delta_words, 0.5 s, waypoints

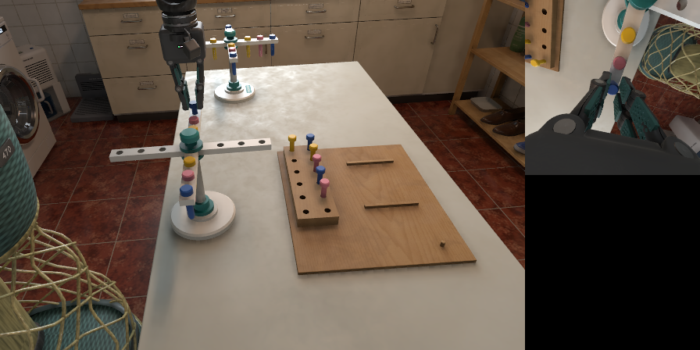R -158 351 722, 0 100 0, -100 0 -10, 17. Base. Camera 573, -2 62 79, 100 2 0

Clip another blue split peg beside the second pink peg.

R down 18 tipaway 0 open 13 B501500500
